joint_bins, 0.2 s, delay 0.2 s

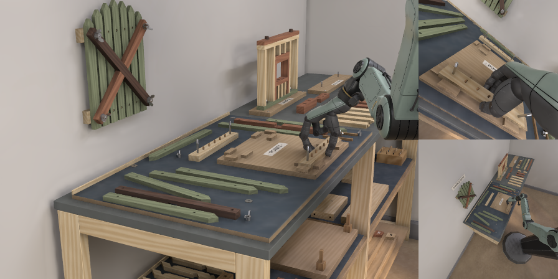R joints 94 23 79 34 -86 -61, 166 -570 46, 2 2 -100, 87 -49 0, 31, tips 20 30 149, 31 80 150, 8 80 150, -14 52 67. Torso joints 727. Base. Camera 519 1037 580, -2 -96 -29, -100 3 -2

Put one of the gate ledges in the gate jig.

128 128 128 128 128 128 103 128 123 128 128 133 128 128 135 128 128 126 132 128 128 128 128
